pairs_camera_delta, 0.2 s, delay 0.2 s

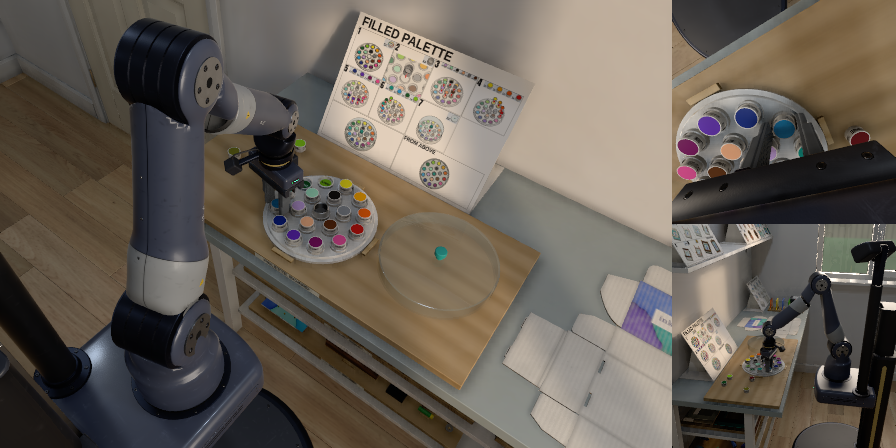R -122 -44 1091, -7 64 77, -70 -58 42, 33. Base. Camera 867, 6 -64 -76

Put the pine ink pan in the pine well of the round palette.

position x=+0 y=-20 z=-6 rotation rx=+0.4 ry=-0.2 rz=-0.8 grip=+5 | base forward=+0 left=+0 turn_left=+0.0
